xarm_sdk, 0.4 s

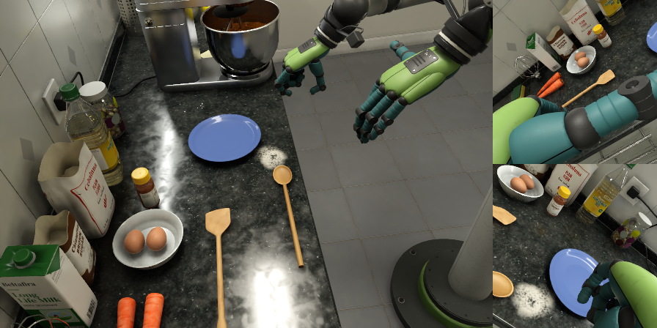R 645 -56 1060, 5 5 -100, 100 4 5, 28, tips 16 16 108, 17 73 108, 6 44 74, -10 40 66, -22 39 60. L 534 223 1179, 0 0 -100, -100 -6 0, 76, tips 123 -15 40, 21 -106 124, 4 -106 125, -13 -107 122, -29 -103 103. Camera 781 736 1614, 1 -72 -69, -99 8 -9
right.set_servo_cartesian([645.4, -55.6, 1059.7, 176.9, -2.5, 92.4])
right.set_gripper_position(244)
right.move_thumb(16.4, 15.6, 108.0)
right.move_index(16.7, 72.9, 107.7)
right.move_middle(5.7, 43.5, 74.1)
right.move_ring(-9.8, 40.4, 66.3)
right.move_little(-21.5, 38.6, 60.0)
left.set_servo_cartesian([534.5, 223.3, 1178.9, -180.0, 0.1, -86.5])
left.set_gripper_position(674)
left.move_thumb(123.4, -14.7, 39.6)
left.move_index(21.1, -105.6, 124.2)
left.move_middle(4.0, -106.2, 125.3)
left.move_ring(-12.6, -106.9, 121.5)
left.move_little(-29.1, -103.5, 102.5)

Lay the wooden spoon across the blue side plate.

right.set_servo_cartesian([672.4, 29.3, 1027.3, 173.9, -4.3, 92.1])
right.set_gripper_position(163)
right.move_thumb(16.6, 20.7, 106.7)
right.move_index(17.0, 68.8, 107.8)
right.move_middle(6.7, 43.5, 74.1)
right.move_ring(-10.8, 40.4, 66.3)
right.move_little(-21.5, 39.6, 59.0)
left.set_servo_cartesian([534.4, 223.3, 1178.9, -180.0, 0.0, -86.5])
left.set_gripper_position(675)
left.move_thumb(123.6, -14.6, 39.5)
left.move_little(-28.2, -104.3, 102.2)
